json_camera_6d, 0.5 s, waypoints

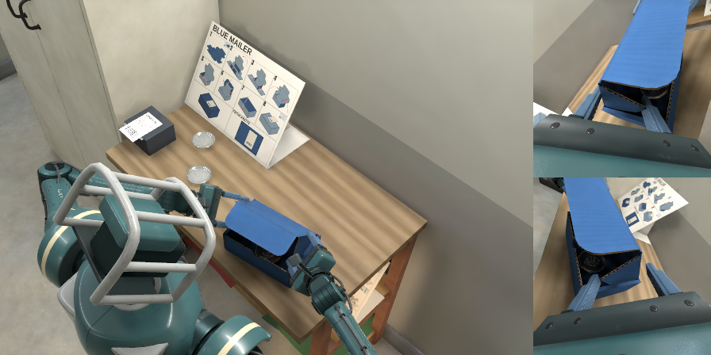R 87 183 1432, -23 -41 88, 56 -80 -22, 81. L -69 94 1515, 90 20 38, -24 97 7, 66. Base. Camera 1340, 0 -65 -76
{"right": {"position": [0.087, 0.183, 1.432], "rotation": [-0.794, -0.442, -0.417, 0.561, -0.798, -0.222], "gripper": 0.081}, "left": {"position": [-0.069, 0.094, 1.515], "rotation": [0.353, 0.159, -0.922, -0.242, 0.967, 0.075], "gripper": 0.066}, "base": [0.000, 0.000, 0.000]}

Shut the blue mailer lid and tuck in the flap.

{"right": {"position": [0.097, 0.185, 1.393], "rotation": [-0.787, -0.460, -0.411, 0.533, -0.843, -0.077], "gripper": 0.104}, "left": {"position": [-0.069, 0.094, 1.515], "rotation": [0.349, 0.160, -0.923, -0.238, 0.968, 0.078], "gripper": 0.060}, "base": [0.000, 0.000, 0.000]}
